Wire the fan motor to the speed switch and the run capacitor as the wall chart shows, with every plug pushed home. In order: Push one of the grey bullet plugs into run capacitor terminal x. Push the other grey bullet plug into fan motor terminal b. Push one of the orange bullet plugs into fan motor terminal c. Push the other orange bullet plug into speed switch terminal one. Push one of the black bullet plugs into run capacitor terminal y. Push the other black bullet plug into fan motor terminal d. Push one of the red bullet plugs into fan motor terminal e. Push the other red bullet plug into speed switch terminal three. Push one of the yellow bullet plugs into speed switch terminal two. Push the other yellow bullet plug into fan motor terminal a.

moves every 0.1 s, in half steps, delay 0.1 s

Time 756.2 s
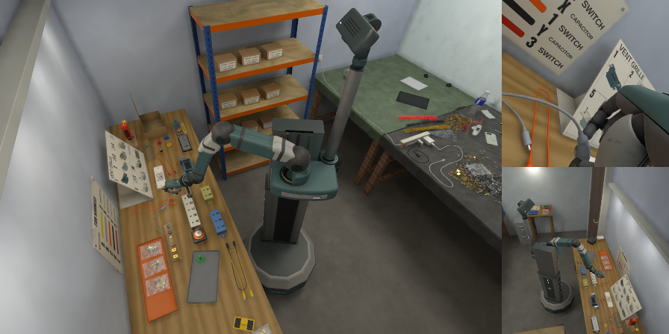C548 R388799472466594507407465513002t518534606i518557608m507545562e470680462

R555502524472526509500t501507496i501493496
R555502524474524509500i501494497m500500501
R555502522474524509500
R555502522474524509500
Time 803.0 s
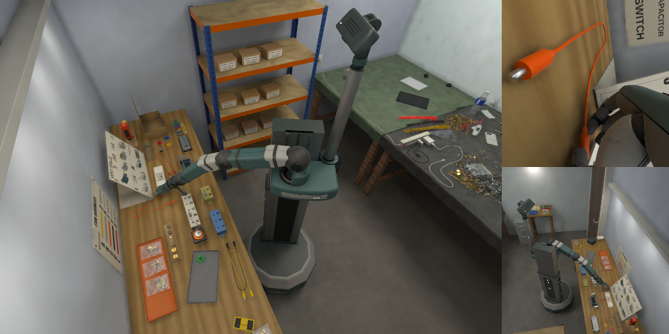C548 R363827495477582552409500459011t517528607i518565608m506543574e469730467

R500504504
hold
R502504502500500500500
hold
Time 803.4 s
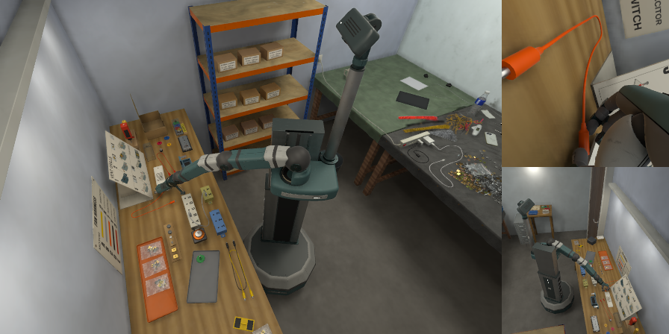C548 R363828496479584550408500461011t517529607i518565608m506543574e470731467

Ri499501500
Rt501505500i500495501
hold
Ri501495500
R502504500i501495500
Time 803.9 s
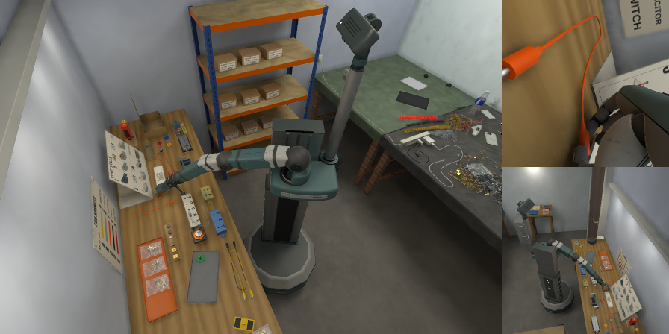C548 R363827496479584550408500462005t518532607i518562608m507543574e469731467

Ri501497500
Rt500499499i500498499
Rt500501498i500498498m500500497
hold
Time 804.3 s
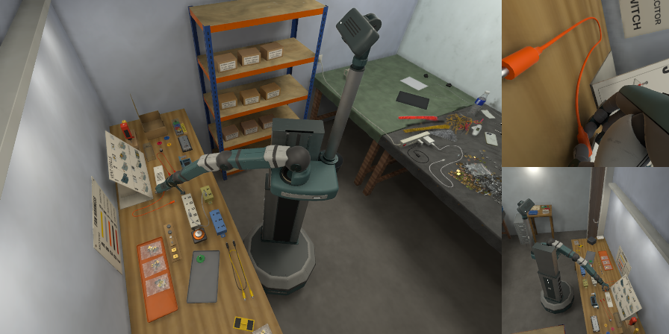C548 R363828496479584550408500462004t518533606i518559607m507543574e469731467

Rt500503499i500497500m500500497
Rm500500497
Rm500500497
Rt501504499i501496499m500500497
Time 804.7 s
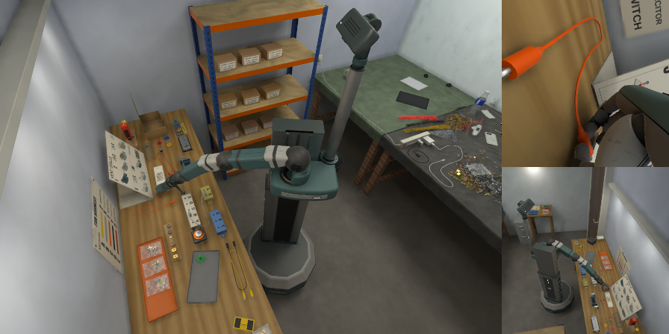C548 R363828496479584550408500461002t517534606i518558607m507544569e469731467

R500496502t501504498m500500497
R500488502m500500497
R500480500t501505498i500496499m500500497
R502474500t501503499i500498500m500501498
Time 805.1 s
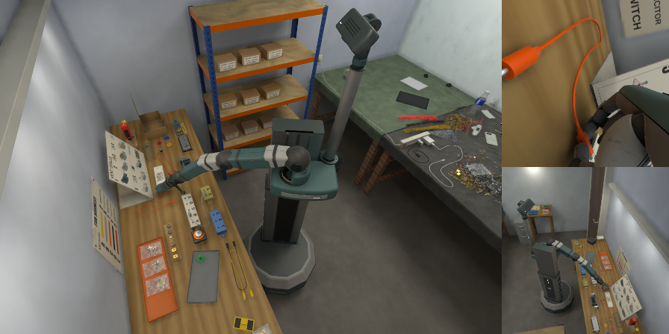C548 R363826496479584550408500461002t518534606i519557607m507544565e469727468

R500470500t501502499m500501500
R498470500m500500502
R500480500
hold
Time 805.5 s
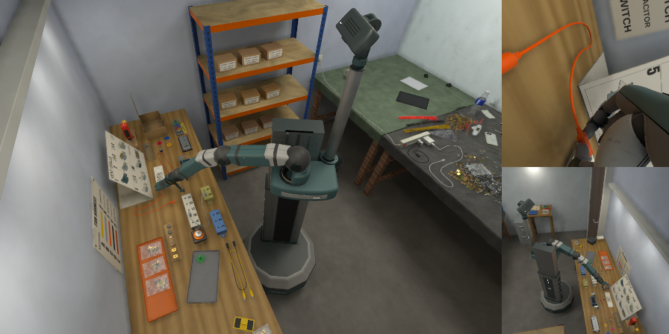C548 R363820496479584550408500461002t518534606i519558608m507544566e467720468

hold
hold
R502484498498502502500t500503498m500500501
R504466496494506504500t500506497i501495497
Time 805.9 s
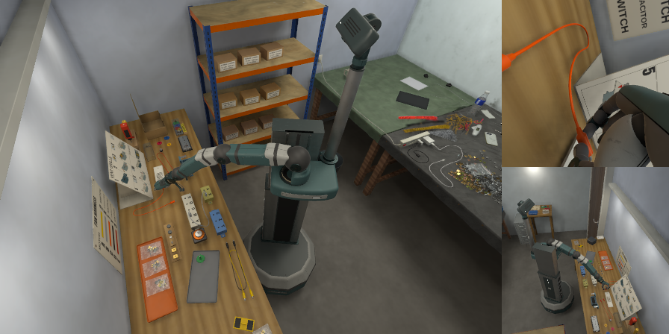C548 R363820496479584550408500462002t518534606i519558608m507544566e467718468

R510456494490510506500t500507497i501493497m500501499
R514454493486514509500m500500497
R518452489480518511500t501508496m500500497
R523452487475522513500m500501498
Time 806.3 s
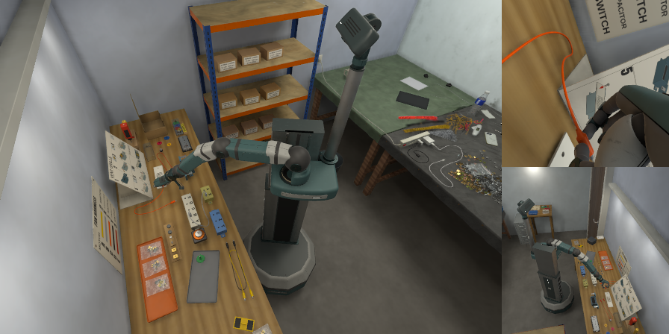C548 R365811494478587545405491470001t517534606i519556608m507544565e467704468

R525454487473522515500
R523456487473522515500
R523456487473522515500
R525456487473520515500
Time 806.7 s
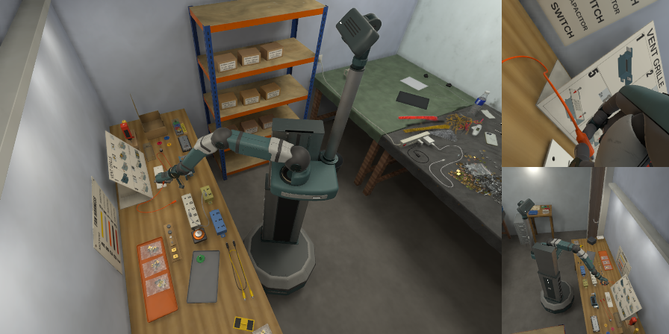C548 R370801491474591531403477489002t517534606i519557608m507545563e468691468

R524456489473520515500
R524456489473520515500
R525458487473520515500
R527460487473518515500
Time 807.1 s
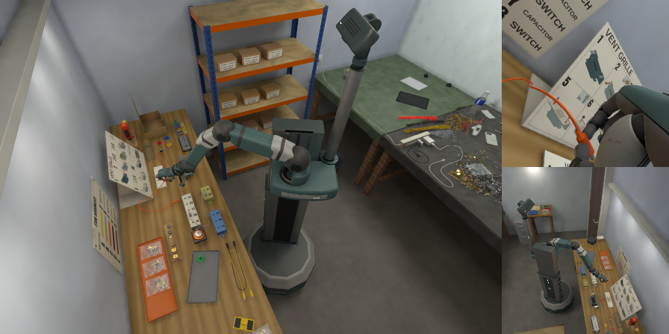C548 R375791487467593517407465509002t517534606i519557608m507545563e471680467

R529466485471518515500
R533476483471518517500
R539486480471516517500
R543494476471516515500t502509496i501493497m500500499
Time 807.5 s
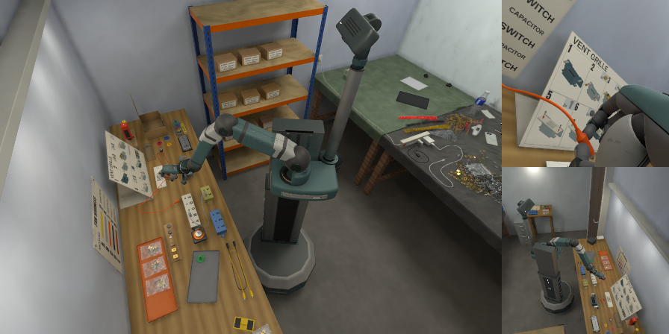C548 R381785484457590503414458529002t517534606i519557608m507545563e474674466

R545500474471514515500t502510495i501492496
R547502476469514517500t502509495
R547504476469514517500t502509496i501493497
R547504476469512517500t502510495i502492496
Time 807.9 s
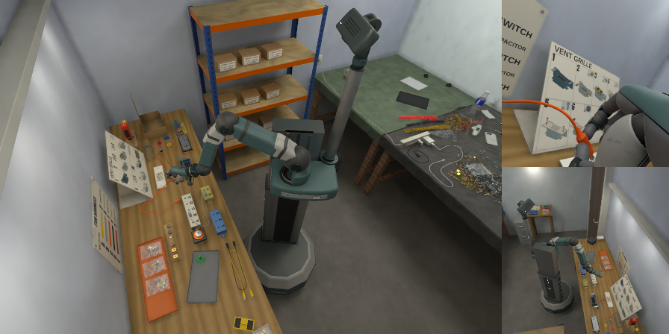C548 R391784478446584489423457548002t518534606i518556608m507545563e474672466

R547506476469512517500t502512494i502491495
R547510476469512517500t502510495i502492496
R545516478469510515500t502512494i501490495
R543522480467510515500t502513493i501489494
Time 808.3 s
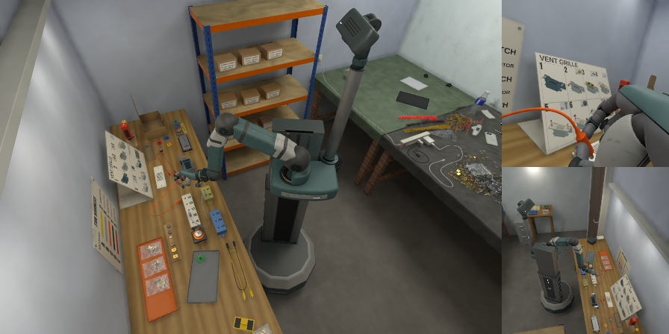C548 R400785472435572477434461564001t518534607i520556608m507545563e473675465

R543526480467510517500t502512493i501490494
R543528482467510517500t501508496i501494497
R543532482469508517500t501507496
R541532482469508515500
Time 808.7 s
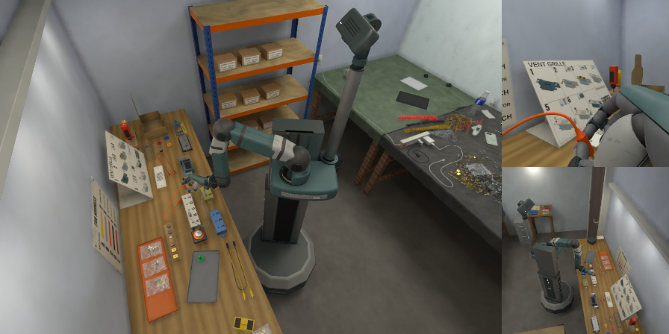C548 R409790468425557466443471577001t518535607i518556608m507545563e469685465

R535536485471506513500
R529542487478504511500
R520550491486502507500
R510554494492502506500
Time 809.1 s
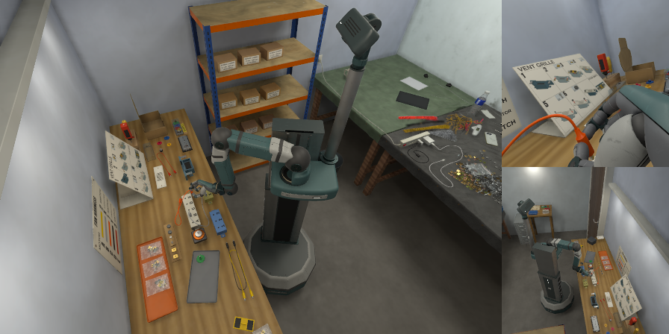C548 R416800465419543460448481584001t518534606i519556608m507545563e467697464

R504550498
R502540500
R500524500
Rt500508496i501492496
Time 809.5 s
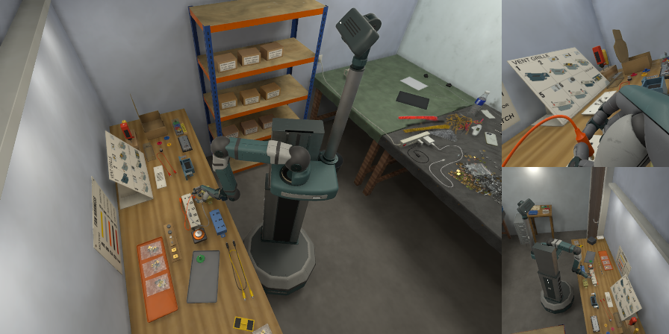C548 R417808464418541459449482584001t518534606i519556608m507545563e466707464

hold
hold
hold
hold
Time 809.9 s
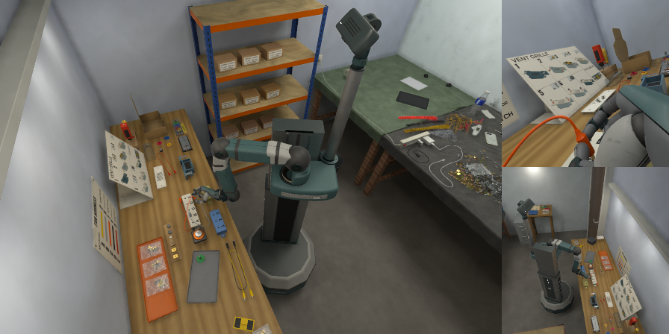C548 R417808464418541459449482584001t518534606i518556608m507545563e466707464

R492502492498498498500
R485504483496496498500
R479506477494496498500
R477508475494496498500
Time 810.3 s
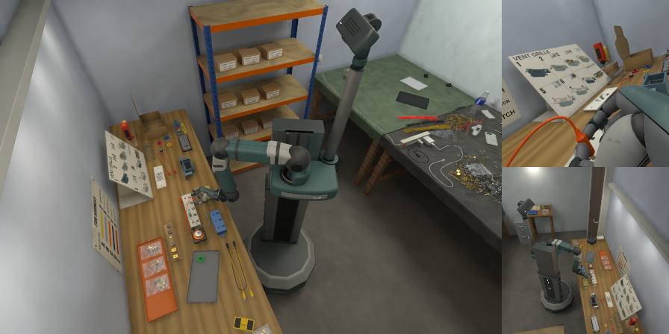C548 R415809462419541457447484583001t518534606i518556608m507545563e466707462

R475508473494494498500
R475508471496494498500
R477508473496494498500
R481510475496496498500
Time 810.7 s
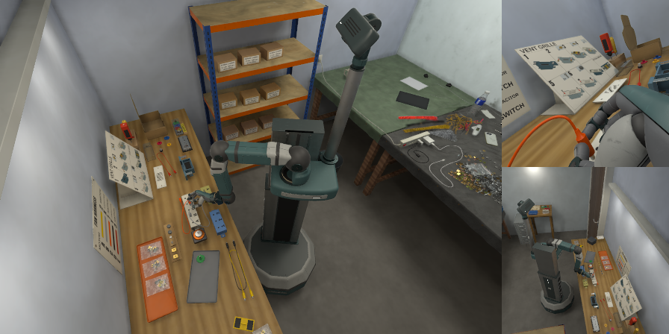C548 R409811456422540453444488582001t518534606i518556608m507545563e465708458

R489512484496498498500
R496516494
R500516498
R500512500
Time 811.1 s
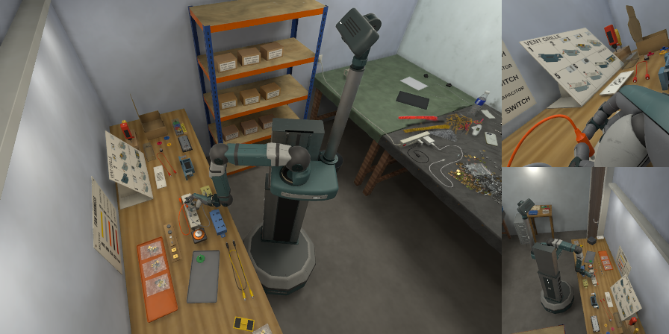C548 R407813453423540450443490581001t518534606i518556608m507545563e465710457

R500510500
R500510500
R500508500500500500500
R500508500i502492496
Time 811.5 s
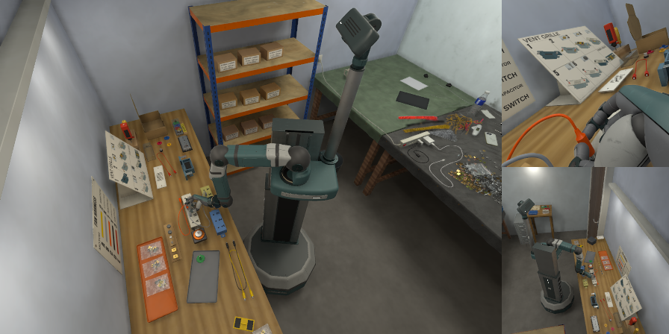C548 R407815453423540450442490581001t518534606i518556608m507545563e465712457

Rt501510495i502490495
Rt500512494i502489494
Rt500513493i502488493
Rt501515492i503487492
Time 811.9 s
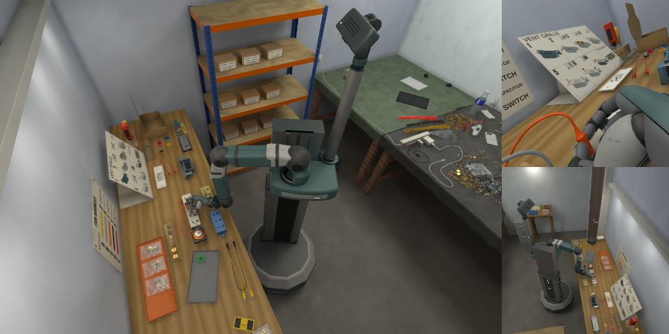C548 R407816453423540450442490581001t518534606i519556608m507545563e465712457

Rt501516491i503485491
hold
hold
hold
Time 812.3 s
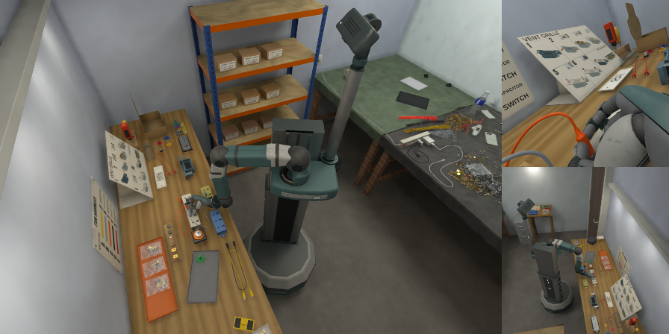C548 R407816453423540450442490581001t519535606i519556608m507545563e465712457

Rt501519489i503483489
R502502500500500502500t502523485i504480485
R502502500502500508500i504479485
R504500502502500512500t502524484
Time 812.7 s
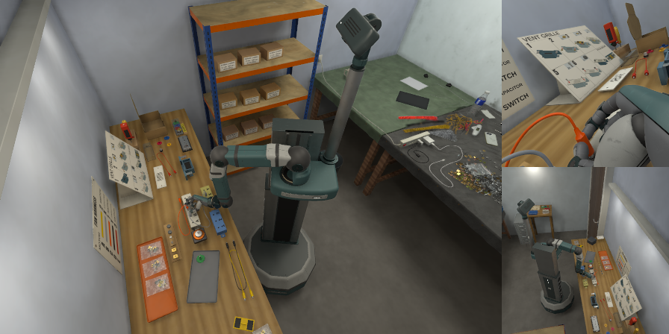C548 R407816453423539450443489581001t519535606i519556608m507545563e465714457

R506504502500500510500
R504508502
R502512500
R502516500
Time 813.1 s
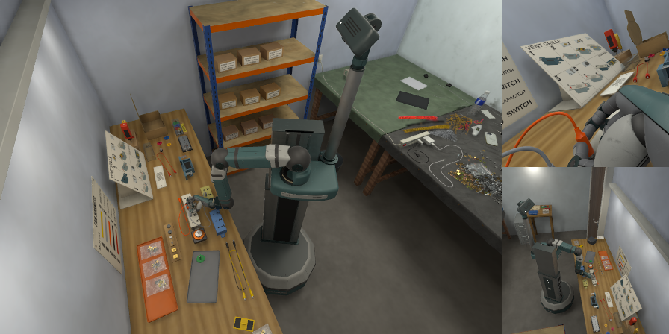C548 R407816453420535451444486581000t519535607i519556608m507545563e465717457

R504518500
R504518500
hold
hold
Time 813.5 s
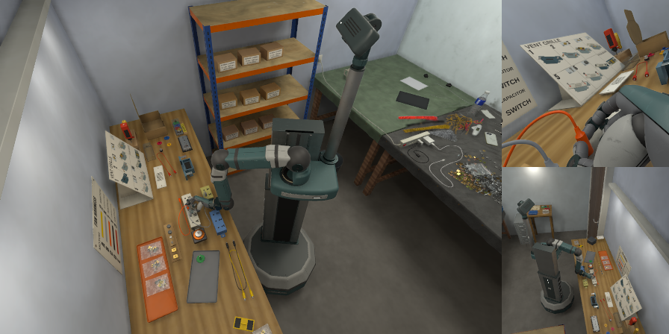C548 R408818453420534451444486581000t520535606i519556608m507545563e465718457

hold
R502504500t500515491i503486491
R502498500t500503499i500497499
R502496500t500498500i500501500
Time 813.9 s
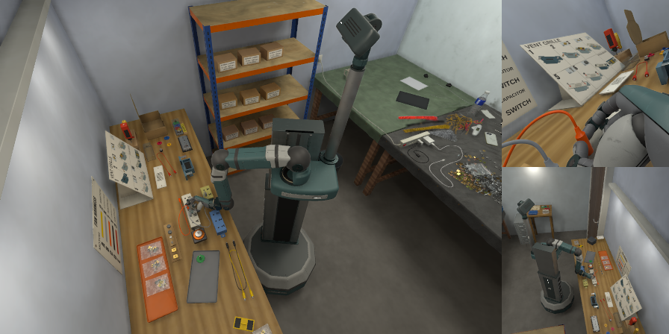C548 R408817453420535451443486581000t520535606i519556608m507545563e465718457

Rt500496500i500503500
Rt501493500i500508499m500499502
Rt499493501i499509499m500499505
Rt498498500i499506500m500499506
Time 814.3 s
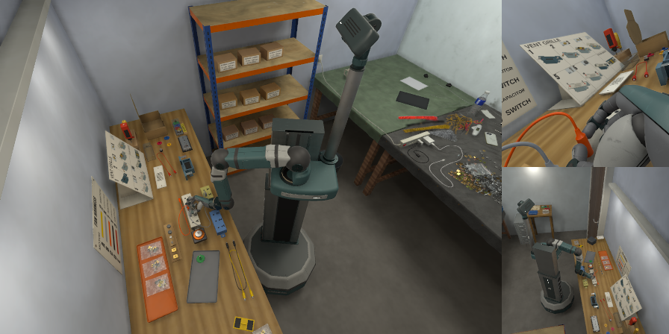C548 R408817453420535451443486581009t520529607i518562608m507545564e465717457

Rt498501499i499501500m500500506
R500498500t499499499i500502500m500500506
R502486500i500502500m500500505
R502474500
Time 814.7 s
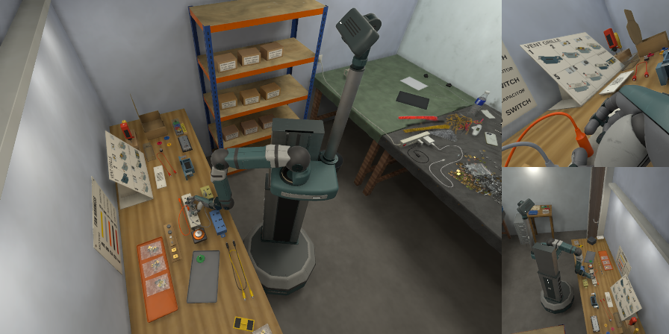C548 R408817453420535451443486581013t518527606i517567608m507544572e465716457

R506464504500500500500
R512456506500502500500
R520454511
R524454513502504500500
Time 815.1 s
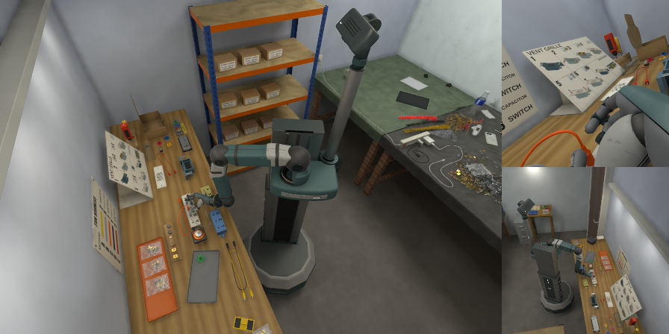C548 R410807455420535452444486582015t518526606i517568608m507544574e465707458

R521454515502502498500
R516454513504502494500
R506460508508500488500
R500468508511498480500
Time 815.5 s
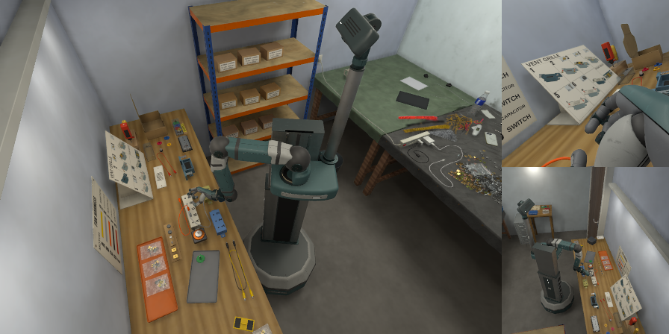C548 R414799458420539454445486582015t518526606i517568608m507544574e466695460

R494476508515496475500
R492482510517494471500
R492488512519492469500
R492490512517492467500
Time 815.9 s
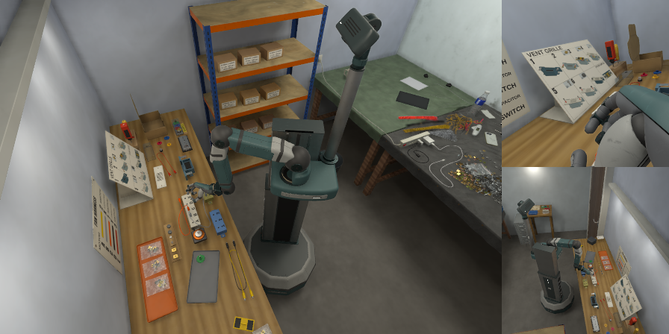C548 R413795460431558457440487579015t518526606i517568608m507544574e470681461

R490494512517490467500
R490498512517488469500
R492502510515488469500
R492506508513486468500
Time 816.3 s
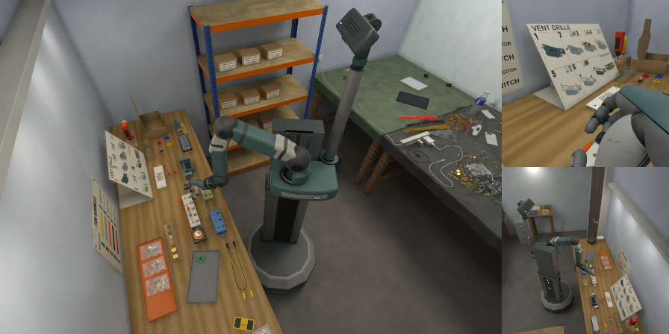C548 R412795462450578461432493573015t518526606i517568608m507544574e474671461

R492510506513484468500
R494512504513484468500
R494512504511482468500
R492514504511482468500
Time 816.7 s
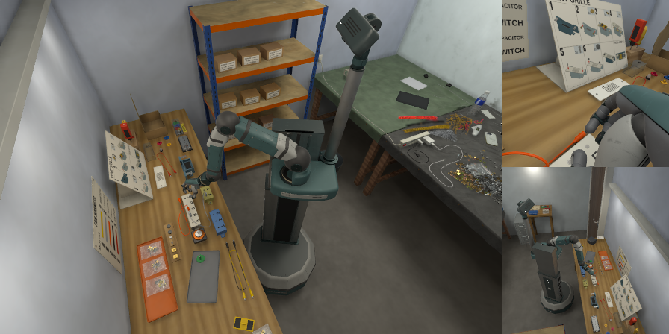C548 R411798463477591466423504563015t518526606i517568608m507544574e476667461

R492514504509480470500
R494514504509480470500
R494514504507480470500
R494516504507478470500
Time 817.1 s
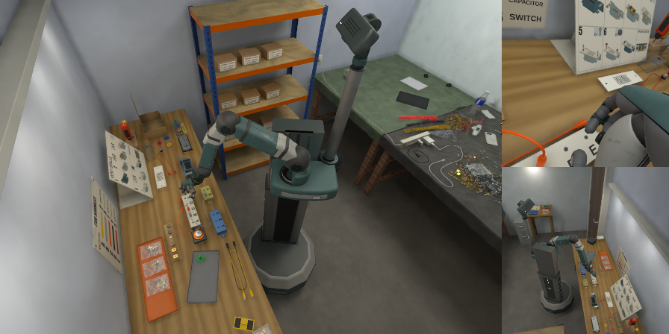C548 R410801464499595470417516554015t518526606i517568608m507544574e475669461

R494516502505478472500
R494518502505482476500
R496520502503486482500
R498520502500490488500
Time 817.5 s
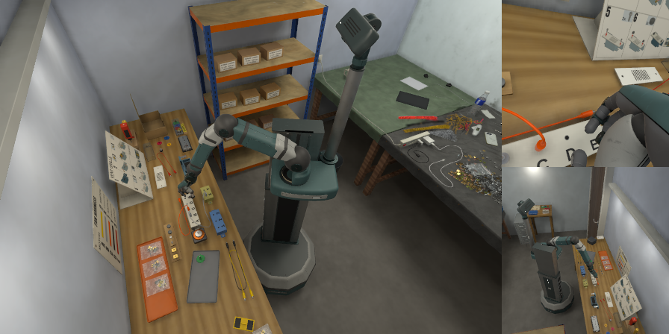C548 R410805465522594475415531542015t518526606i517568608m507544574e473674461

R498512500500496494500
hold
R502500500500500500500
hold
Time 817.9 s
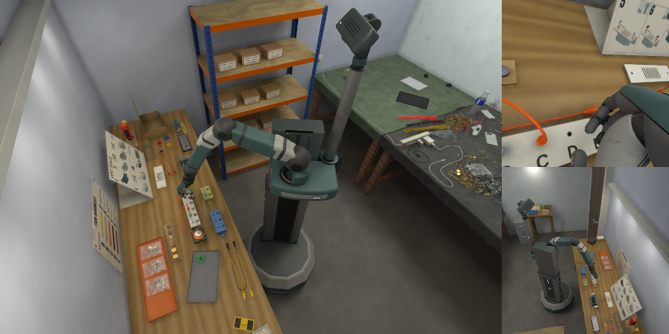C548 R410807465526593476415534540015t518526606i517568608m507544574e472676461

Ri503494502
Ri504491503
Ri503501504
Ri501505505
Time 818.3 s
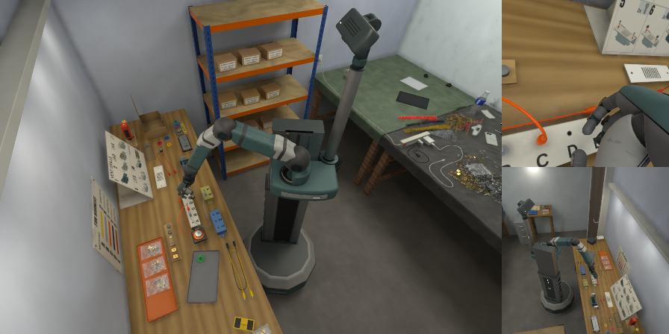C548 R410807465526593476415534540012t518526606i521562611m507544574e472676461

Ri500518505
Ri500519504
Ri500518503
Ri501512502
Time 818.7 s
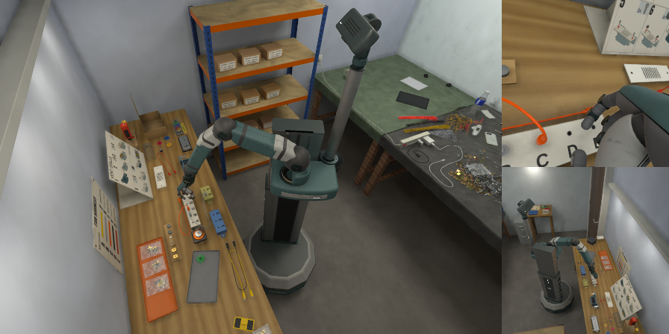C548 R410807465526593476415534540022t518526606i521581617m507544574e472676461

Ri501508502
Ri500507502
Ri500506502
Ri500506501
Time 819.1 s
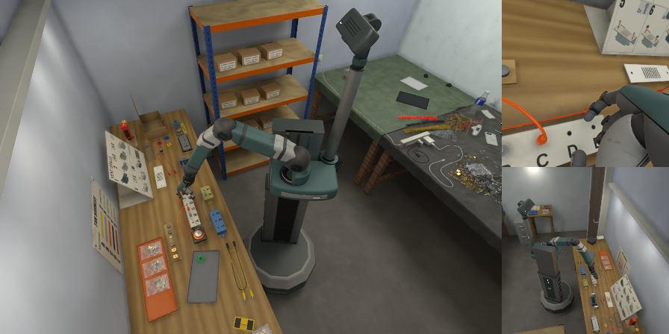C548 R410807465526593476415534540028t518526606i522593620m507544574e472676461

Ri500506501
Ri500507500
R502506500i500506500
R504512500i500506500
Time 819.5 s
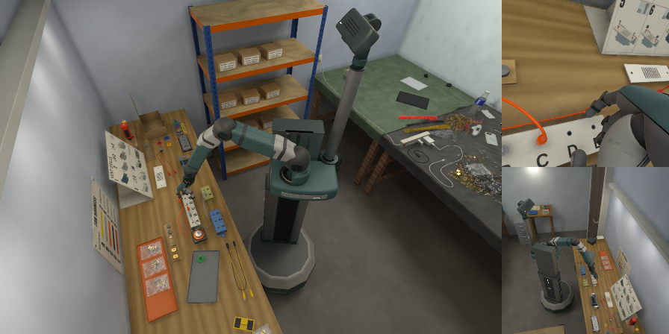C548 R410808465526593476415534540033t518526606i522604621m507544574e472676461

R504514502i500506500
R506514502i500506500
R506512502i501506499
R506512500i501507498
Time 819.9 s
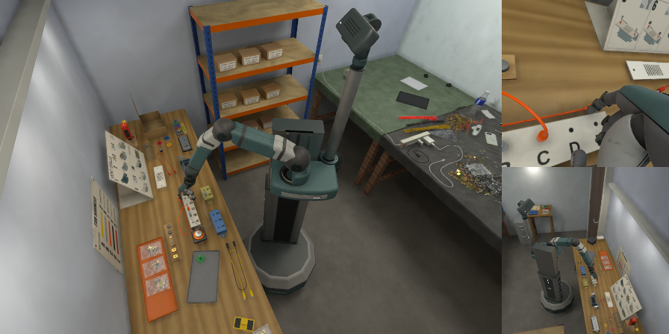C548 R411810465526593476415534540036t518526606i522611620m507544574e471678462

R504510500i501507498
R502508500i500506498
Ri500506497
hold
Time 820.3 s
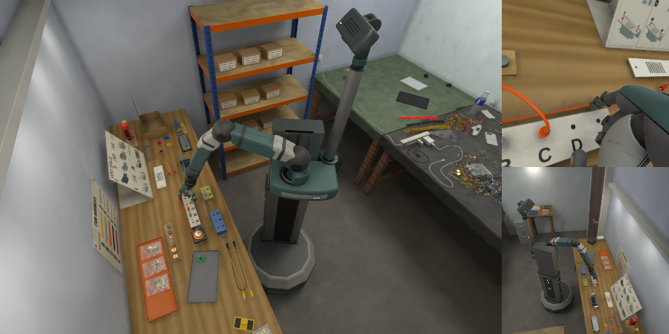C548 R412812465526593476415534540041t518526606i523621617m507544574e471679462

Ri500503498
R502500500
R500500500500500498500
R496500502498500490500
R494502502497500480500
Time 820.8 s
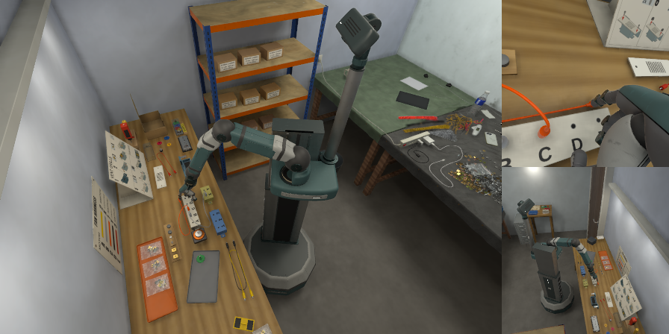C548 R412812465528593476415535540042t518526606i523622616m507544574e471680462

R490502504495500474500
R490504502495500474500
R494510502497500482500
R498516500498500492500
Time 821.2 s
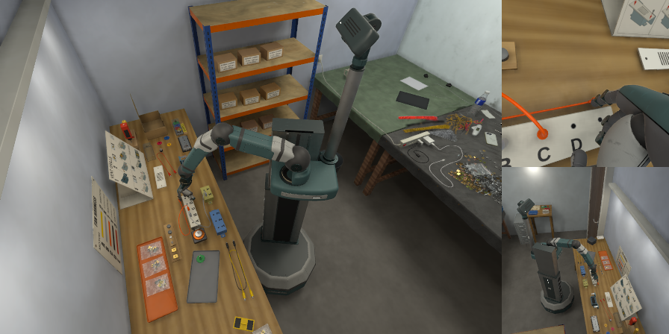C548 R410813466543586473423551539042t517526606i523622616m507544574e468687462

R500516500
R500514500
R494508500500500500500
R486504499
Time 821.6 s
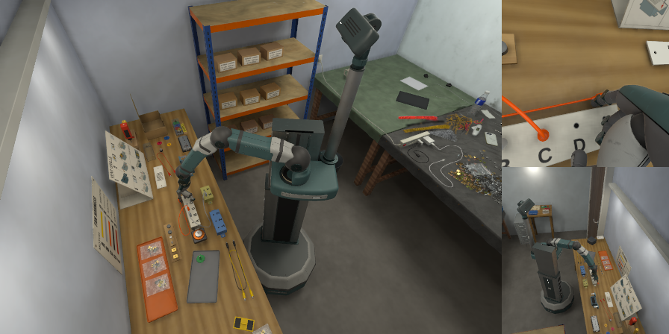C548 R410816466545585473424553539042t517526606i523622616m507544574e468690462

R480502499
R474500501
R468498503
R466500507
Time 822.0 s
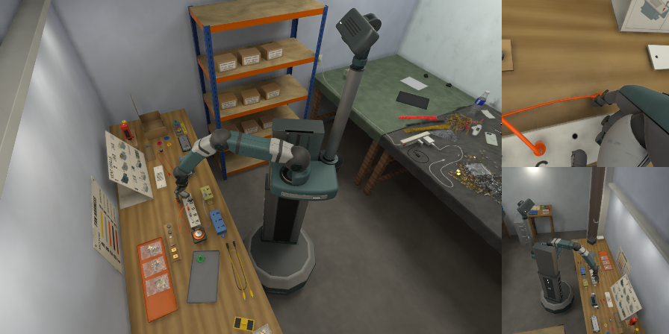C548 R406816466546585473424553538042t517526606i523622616m507544574e467694462

R461500513
R461500519500502500500
R461500522500504500500
R461500524
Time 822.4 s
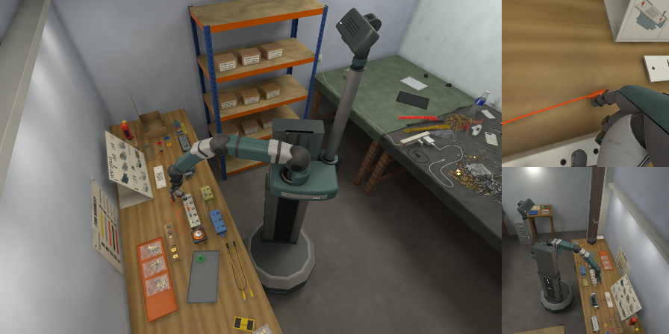C548 R397816469546585472425553539042t517526606i523622616m507544574e466703463

R461500526500504500500
R461500524
R465500523500502502500
R473500519500502502500
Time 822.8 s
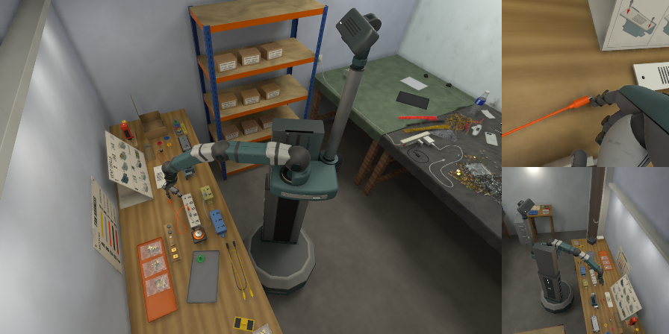C548 R389816474545584471426553541042t517526606i523622616m507544574e467718465

R486500511
hold
hold
hold
